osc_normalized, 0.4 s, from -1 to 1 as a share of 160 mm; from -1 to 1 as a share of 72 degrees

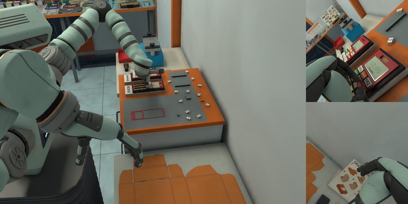R 364 -375 1307, 0 0 -100, 100 0 0, 81, tips 13 -10 103, 18 89 104, 3 90 105. L 419 379 954, 9 1 -100, 14 -99 0, 5, tips 15 -25 91, 15 -49 92, 5 -36 58. Base. Camera 447 -695 1666, 0 80 -60, 100 -2 -4

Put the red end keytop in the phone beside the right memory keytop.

[0.000, 0.000, 0.000, 0.000, 0.000, 0.000, -1.00, 0.000, 0.000, 0.000, 0.000, 0.000, 0.000, 0.000, 0.000, 0.000, 0.001, 0.000, -0.029, 0.000, 0.000, 0.000, 0.95, 0.000, 0.000, 0.000, 0.000, 0.000, 0.000, 0.000, 0.000, 0.000, 0.000, 0.000, 0.000]
